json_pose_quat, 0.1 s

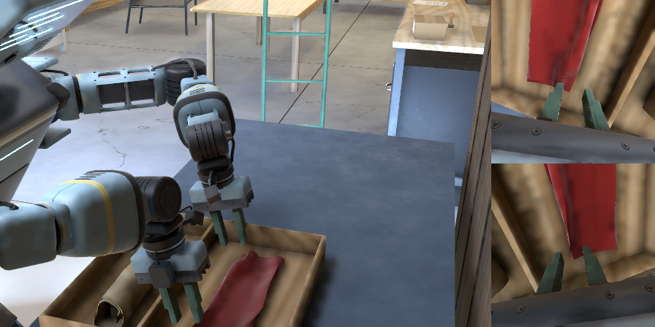R 555 -102 856, 25 0 -97, 97 -2 25, 30. L 559 149 857, 25 -1 -97, -97 1 -25, 30. Base. Camera 869 -895 1497, -24 88 -40, 96 27 1
{"right": {"position": [0.555, -0.102, 0.856], "rotation": [0.089, 0.709, 0.694, 0.088], "gripper": 0.030}, "left": {"position": [0.559, 0.149, 0.857], "rotation": [0.087, -0.699, 0.704, -0.090], "gripper": 0.030}, "base": [0.000, 0.000, 0.000]}

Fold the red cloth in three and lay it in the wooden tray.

{"right": {"position": [0.549, -0.102, 0.880], "rotation": [0.078, 0.711, 0.695, 0.079]}, "left": {"position": [0.554, 0.149, 0.880], "rotation": [0.078, -0.700, 0.706, -0.079]}}
